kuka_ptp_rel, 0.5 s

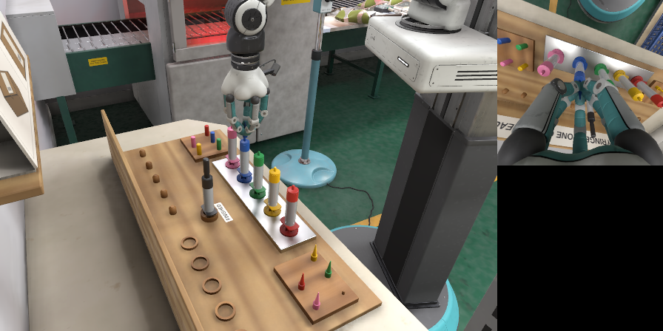R joints -15 32 118 0 30 -62, 500 116 171, 0 0 -100, 22 98 0, 2, tips 0 -10 146, 9 -3 145, 5 7 146, -5 7 146, -8 -3 145. Torso joints 789. Base. Camera 554 879 588, -7 -82 -56, -100 8 1

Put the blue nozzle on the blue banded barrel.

PTP_REL {A1 -0.01, A2 0.91, A3 -0.18, A4 -0.01, A5 -0.72, A6 0.01}
GRIP(0.0)
SET_index({index_x -0.8, index_y -1.0, index_z -0.8})
SET_little({little_x -0.2, little_y -0.4, little_z 1.0})
